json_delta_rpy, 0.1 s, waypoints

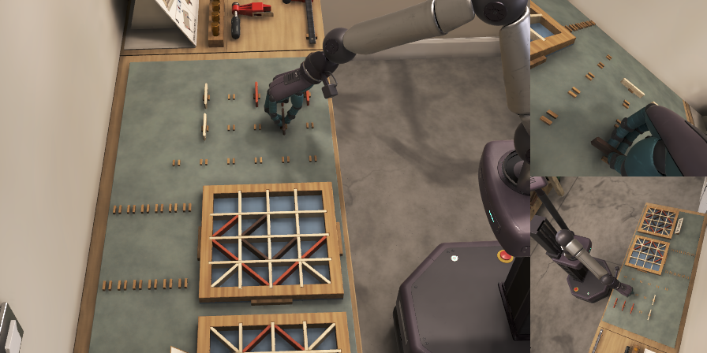R 597 -171 40, 4 0 -100, 100 0 4, 1, tips 15 40 124, 24 56 125, 6 56 125, -10 40 62, -21 40 56. Base. Camera 658 1020 1254, -1 -64 -77, -100 3 -2

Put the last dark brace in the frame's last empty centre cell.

{"arm": {"position": {"x": 0.9, "y": 20.6, "z": 26.8}, "rotation": {"roll": 0.0, "pitch": 0.0, "yaw": -0.6}, "grip": 0.00, "thumb": {"thumb_x": 1.8, "thumb_y": 15.9, "thumb_z": -6.2}, "index": {"index_x": -1.5, "index_y": -7.1, "index_z": -2.5}, "middle": {"middle_x": -0.5, "middle_y": -7.6, "middle_z": -3.6}, "ring": {"ring_x": 0.0, "ring_y": 0.0, "ring_z": -3.0}, "little": {"little_x": 0.6, "little_y": 1.0, "little_z": -1.2}}, "base": {"forward": -0.3, "left": -0.5, "turn_left": 0.0}}
